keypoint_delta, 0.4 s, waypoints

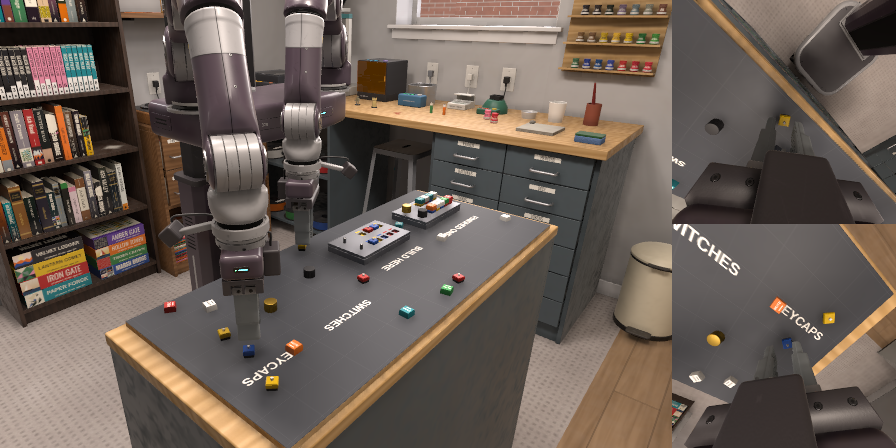R -115 379 541, 1 100 0, 14 -1 -99, 24. L -61 395 862, 0 100 0, 11 0 99, 24. Base. Camera 1283, 0 40 92, 100 -1 0

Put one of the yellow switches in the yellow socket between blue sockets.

R500500500 L500514500500500500500500500 B500500500
